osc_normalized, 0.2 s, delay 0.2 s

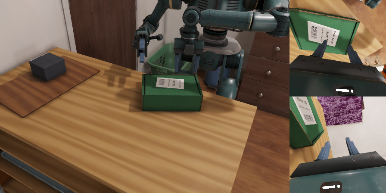R 408 -259 167, 95 32 -1, 1 0 100, 50. L 430 -62 146, 10 3 -100, -25 97 0, 66. Base. Camera 1312 63 653, -76 -26 -59, -33 94 1

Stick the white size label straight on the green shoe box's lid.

[0.000, 0.000, 0.000, 0.000, 0.000, 0.000, 0.09, 0.043, -0.092, -0.113, 0.007, 0.012, -0.033, -0.20, 0.000, 0.000, 0.000]
